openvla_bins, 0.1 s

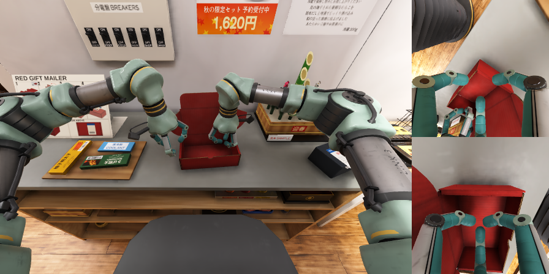R 74 24 601, -1 71 71, -41 64 -65, 14, tips 0 -18 132, 12 7 131, -12 7 131. L -114 34 510, 17 73 67, -93 -11 35, 46, tips 0 31 133, 27 -15 132, -27 -15 133. Base. Head 0 42. Camera 498, 0 -74 -67

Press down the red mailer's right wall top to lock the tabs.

133 129 128 127 129 129 13 128 129 128 127 127 128 129 127 128 133 128 131 129 131 134 83 128 128 128 128 128 128 128 128 128 128 128 128 128 128
